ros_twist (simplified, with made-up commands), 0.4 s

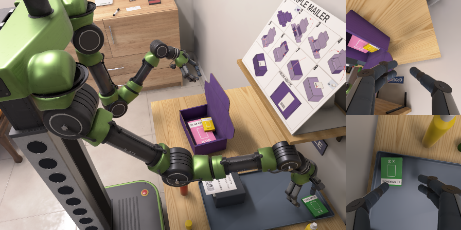R 770 -369 50, 12 -26 -96, -97 -25 -5, 61, tips 0 -39 145, 12 38 147, -12 38 146. L 538 290 172, 55 -46 -70, 64 77 0, 26, tips 0 22 145, 12 -21 147, -12 -21 146. Base. Camera 290 -781 945, 7 73 -68, 98 -17 -8

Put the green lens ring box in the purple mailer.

right_twist: {linear: {x: 0.048, y: -0.021, z: -0.004}, angular: {x: -0.05, y: 0.15, z: -0.14}}
right_gripper: {position: 0.061}
right_thumb: {thumb_x: 0.000, thumb_y: 0.000, thumb_z: 0.000}
right_index: {index_x: 0.000, index_y: 0.000, index_z: 0.000}
right_middle: {middle_x: 0.000, middle_y: 0.000, middle_z: 0.000}
left_twist: {linear: {x: 0.000, y: 0.000, z: 0.000}, angular: {x: 0.00, y: 0.00, z: 0.00}}
left_gripper: {position: 0.026}
left_thumb: {thumb_x: 0.000, thumb_y: 0.000, thumb_z: 0.000}
left_index: {index_x: 0.000, index_y: 0.000, index_z: 0.000}
left_middle: {middle_x: 0.000, middle_y: 0.000, middle_z: 0.000}
cmd_vel: {linear: {x: 0.000, y: 0.000}, angular: {z: 0.000}}
